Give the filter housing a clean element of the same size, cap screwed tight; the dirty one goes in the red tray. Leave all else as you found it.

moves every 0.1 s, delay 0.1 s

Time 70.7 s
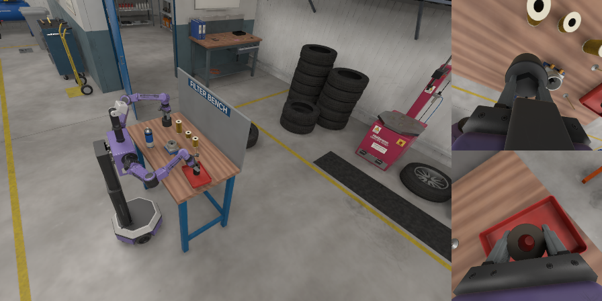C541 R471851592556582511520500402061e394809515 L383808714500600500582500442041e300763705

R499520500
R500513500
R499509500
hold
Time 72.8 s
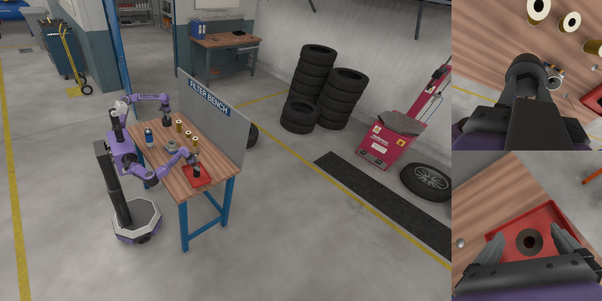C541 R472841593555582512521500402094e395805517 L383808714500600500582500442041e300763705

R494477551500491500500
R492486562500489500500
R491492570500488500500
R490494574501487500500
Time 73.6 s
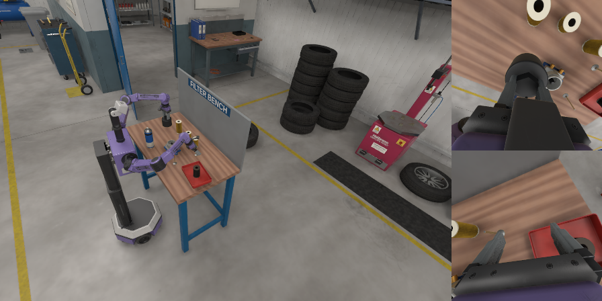C541 R466831634550583525544500410094e404790546 L383808714500600500582500442041e300763705

R490507574500487499500
R490511574500487500500
R490514574501487500500
R490516573501486500500
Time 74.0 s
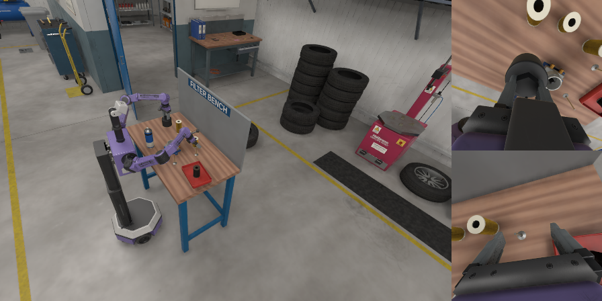C541 R463833657546583531557499418094e407790564 L383808714500600500582500442041e300763705

R491517572501486500500
R491516571501487499500
R491515566501488499500
R492513558501490499500
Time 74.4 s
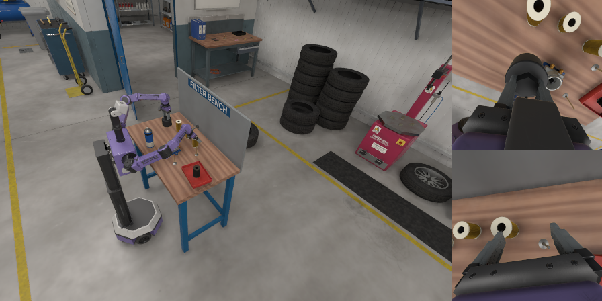C541 R460838680541583538568500427094e407795583 L383808714500600500582500442041e300763705

R494511545501492499500
R496508531500494500500
R498505518500496500500
hold
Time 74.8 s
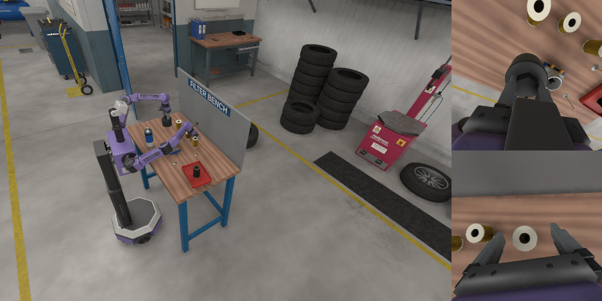C541 R458842695537583542575500433094e405800595 L383808714500600500582500443041e300763705

hold
hold
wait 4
R500503500
R500507500500500500485
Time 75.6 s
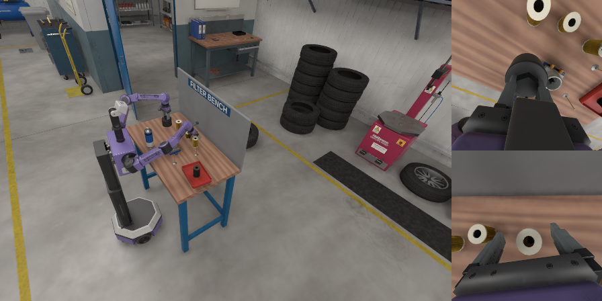C541 R458842696537583542575500434094e404801596 L383808714500600500582500442041e300763705

R500514500
R500520500
R500524500
R499525500
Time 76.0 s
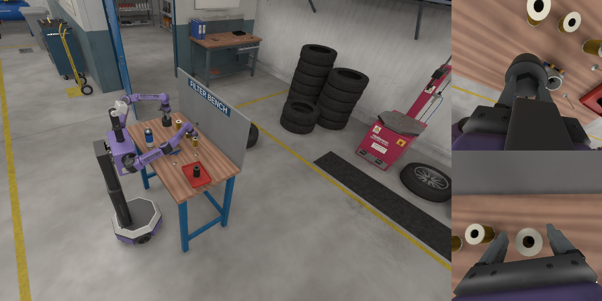C541 R458847697537583542575500434079e405803596 L383808714500600500582500442041e300763705

R500524500
R499522500
R499518500
R499513500
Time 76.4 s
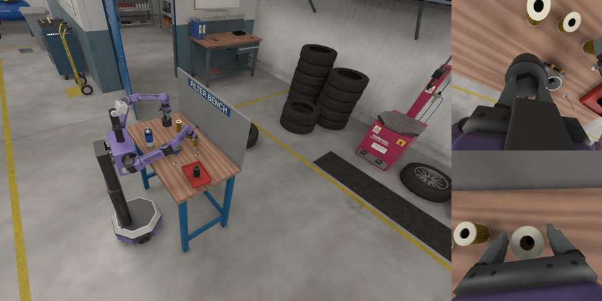C541 R458854697537583542575500434079e406806595 L383808714500600500582500442041e300763705

R500507499
hold
hold
R500500500500500500460
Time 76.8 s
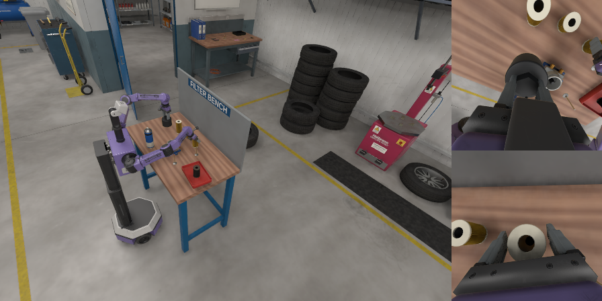C541 R458857697537583542575500434079e407806595 L383808714500600500582500442041e300763705

R500500500500500500460
R500500500500500500460
R500500500500500500490
R500500500500500500490
R500500500500500500490
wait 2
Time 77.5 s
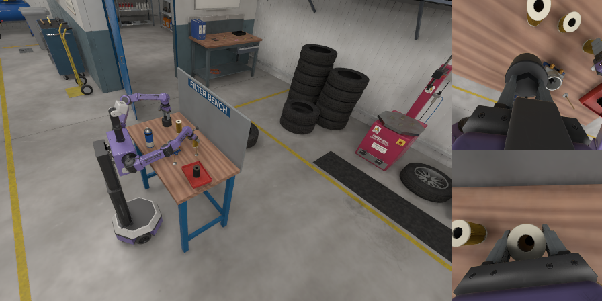C541 R458857697537583542575500434062e407807595 L383808714500600500582500442041e300763705

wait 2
R499496500
R499491499
R496482499
R492474497501499500500
R483465494501498500500
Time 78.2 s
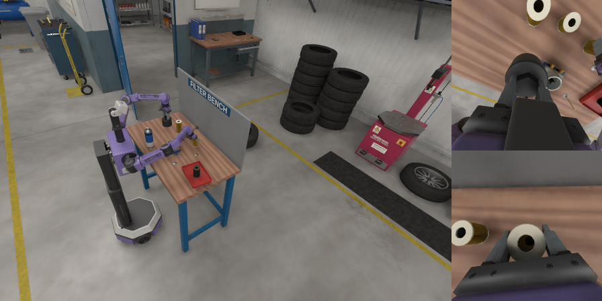C541 R457853697537583542576500435062e406804595 L383808714500600500582500443041e300763705

R474460491500496500500
R463457488500495500500
R454458485499494500500
R446461483500493500500
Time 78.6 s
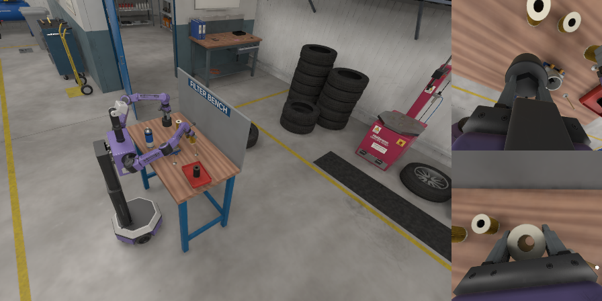C541 R447840693535582545579500438062e406796587 L383808714500600500582500442041e300763705

R442464482500492500500
R439469481500492500500
R437473480499492501500
R435479479499492501500
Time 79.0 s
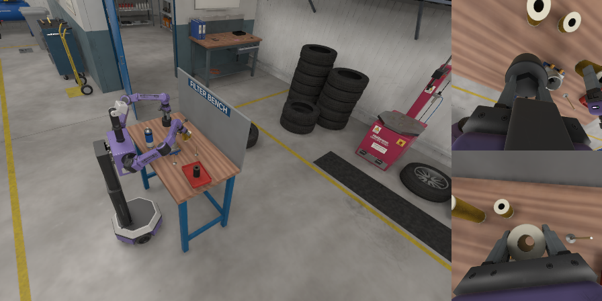C541 R428829687532582548584500445062e405788578 L383808714500600500582500442041e300763705

R435485479499492501500
R440493481500493500500
R447500483500494500500
R459506487
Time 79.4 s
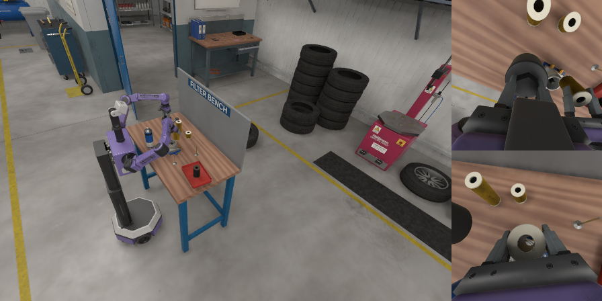C541 R409826681528582550588499452062e403783570 L383808714500600500582500442041e300763705

R471510491499497501500
R483511495499498501500
R492511497
hold
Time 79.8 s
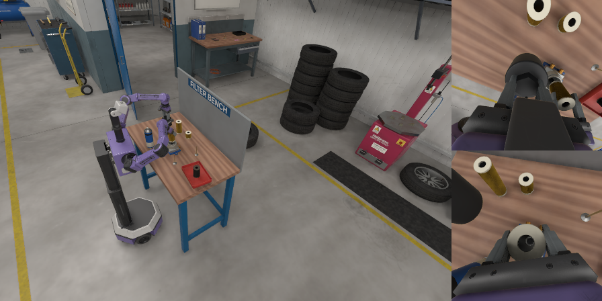C541 R402829679526583550589500454062e403783569 L383808714500600500582500442041e300763705

R499504499
hold
hold
R499503500
R499506500
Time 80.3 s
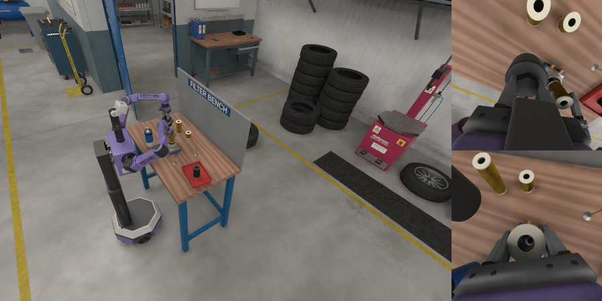C541 R401830679526583550589500454062e403783569 L383808714500600500582500442041e300763705

R499512500
R499516500
R499519499
R499520499
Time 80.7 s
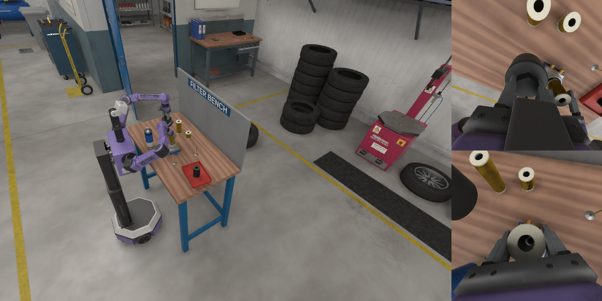C541 R401835679526583550589500454062e404785569 L383808714500600500582500442041e300763705

R500520500
R500520500
R500520501
R500522501
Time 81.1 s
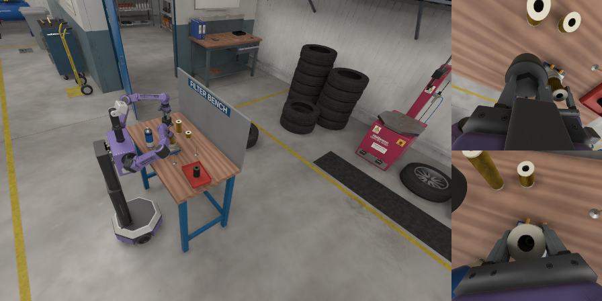C541 R401839679527582551589499454062e405786569 L383808714500600500582500442041e300762705

R501528501
R501531502
R502528503
R501523503
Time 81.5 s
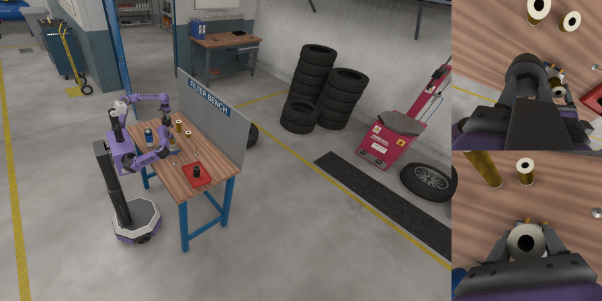C541 R401844679527582551589499454062e406788570 L382808713500600500582500442041e300763705

R501518502
hold
hold
hold
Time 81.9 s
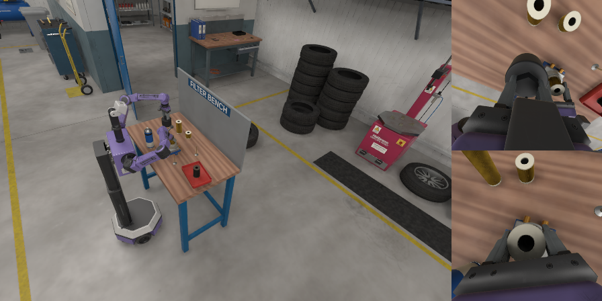C541 R401846679527582550589499454062e406788571 L382808713500600500582500442041e300763705

hold
R501512503
R502513503
R502514503
hold
R502512503
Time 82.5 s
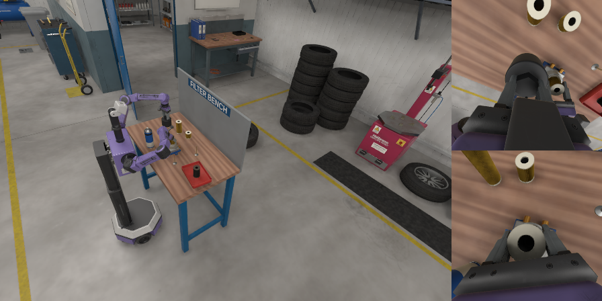C541 R401847679527582550589499454062e406789571 L382808713500600500582500442041e300763705

R501510503
R501506502
R500502501
R500499500
R499497499
